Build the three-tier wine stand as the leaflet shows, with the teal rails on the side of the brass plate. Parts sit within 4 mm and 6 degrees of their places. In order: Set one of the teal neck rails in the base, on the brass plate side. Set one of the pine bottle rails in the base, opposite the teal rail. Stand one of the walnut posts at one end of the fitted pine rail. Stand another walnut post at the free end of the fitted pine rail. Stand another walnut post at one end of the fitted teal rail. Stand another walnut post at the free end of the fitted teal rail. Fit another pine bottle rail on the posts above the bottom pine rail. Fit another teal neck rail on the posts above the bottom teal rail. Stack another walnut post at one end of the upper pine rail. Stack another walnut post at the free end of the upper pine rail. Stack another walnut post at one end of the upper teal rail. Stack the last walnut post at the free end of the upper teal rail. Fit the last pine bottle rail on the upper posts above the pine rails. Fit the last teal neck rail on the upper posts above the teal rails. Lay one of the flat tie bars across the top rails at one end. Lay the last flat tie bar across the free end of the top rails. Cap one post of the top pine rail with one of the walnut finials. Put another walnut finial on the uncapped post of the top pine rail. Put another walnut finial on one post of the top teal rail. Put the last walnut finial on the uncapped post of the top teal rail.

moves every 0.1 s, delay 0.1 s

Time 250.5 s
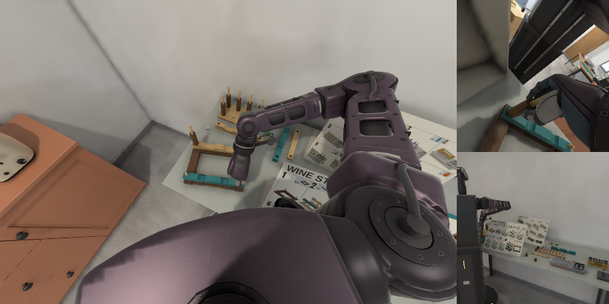C563 R516630290499600501477500403017t513524604i520554605m505553605r491536547l482535543e579562314

Rt500497500i500503500m500503500
R499501499t500495500i500505500m500505500
Rt500491500i500510500m500511500r500500503l501498502
Rt500493500i500507500m500509500r500499503l500499502
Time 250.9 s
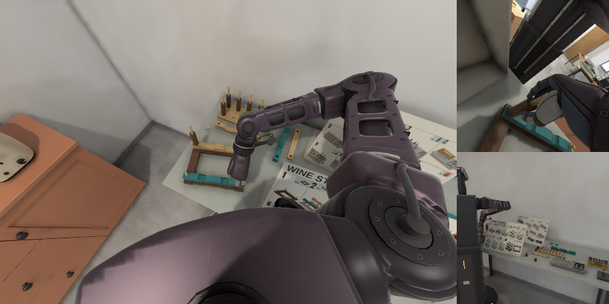C563 R516631290499600500477500403026t513520604i520558605m505557605r491536547l482535543e579562314

Rt500496500r500498506l500499505
Rm500501500l500499504
Rr500500503l500500502
Rr500500502l500500501
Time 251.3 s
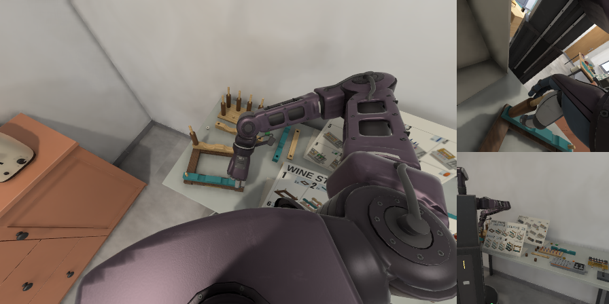C563 R516631290499600501477500403038t513514604i520564605m505564605r491534553l482533548e579562314

Rl501500501
Rl501499502
Rr500500501l501500501
Rl500500501
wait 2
R499493499
R499485499e502489501
R499471499
